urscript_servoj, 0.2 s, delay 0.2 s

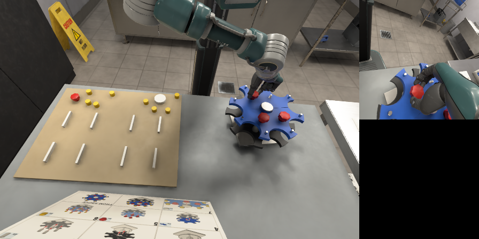R joints 92 34 -109 106 115 -55 -62, 406 6 156, 5 -8 -100, -52 85 -10, 26, tips 16 24 124, 24 65 125, 6 67 125, -9 40 58, -21 39 53. Torso joints 818. Base. Camera 808 -357 611, -58 13 -81, 17 98 4
servoj([1.5976, 0.5936, -1.9011, 1.8545, 2.0108, -0.9512, -1.0900])
rq_move(185)
set_thumb([0.016, 0.024, 0.124])
set_index([0.024, 0.065, 0.125])
set_middle([0.006, 0.067, 0.125])
set_ring([-0.009, 0.040, 0.058])
set_little([-0.021, 0.039, 0.053])
set_torso([0.818])
set_base([0.000, 0.000, 0.0000])

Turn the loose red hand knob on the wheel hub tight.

servoj([1.7650, 0.6380, -2.1304, 2.0458, 1.5994, -0.5616, -0.1686])
rq_move(225)
set_thumb([0.017, 0.045, 0.118])
set_index([0.022, 0.054, 0.122])
set_middle([0.006, 0.055, 0.121])
set_ring([-0.010, 0.041, 0.057])
set_little([-0.021, 0.040, 0.052])
set_torso([0.821])
set_base([0.000, 0.000, -0.0001])
